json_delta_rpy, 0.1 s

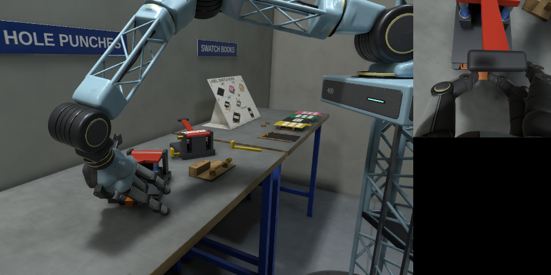R 750 62 29, -14 -54 -83, -98 19 5, 15, tips 0 -19 174, 30 95 176, 0 19 177, -30 103 173. Base. Camera 589 745 378, -6 -96 -26, -100 7 -1

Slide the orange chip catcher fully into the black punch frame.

{"arm": {"position": {"x": 0.0, "y": -0.2, "z": 2.0}, "grip": 0.00}}
